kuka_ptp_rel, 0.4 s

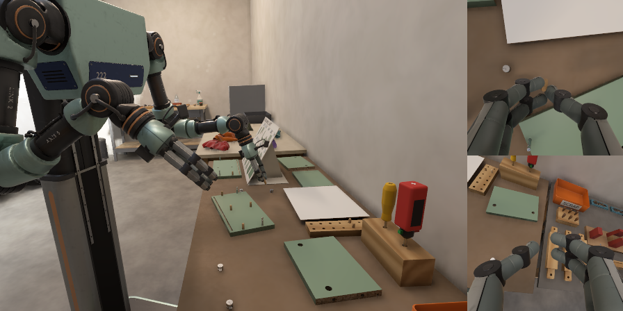R joints -13 15 136 15 -74 67, 480 -239 286, 73 12 -67, 44 -83 33, 14, tips 0 -16 145, 12 15 146, -12 15 147. L joints -6 17 104 16 -75 103, 473 318 95, 39 -1 -92, 14 -99 6, 0, tips 0 8 145, 12 -9 147, -12 -4 145. Torso joints 819. Base. Camera 683 -690 458, -30 92 -25, 95 29 -4

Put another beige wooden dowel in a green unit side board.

R: PTP_REL {A1 0.52, A2 -0.42, A3 -0.59, A4 -0.06, A5 -0.17, A6 -0.41}
R: GRIP(14.4)
L: PTP_REL {A1 0.49, A2 -0.19, A3 -0.67, A4 -0.07, A5 -0.02, A6 -0.24}
SET_base({forward -75.0, left 2.4, turn_left 5.17})
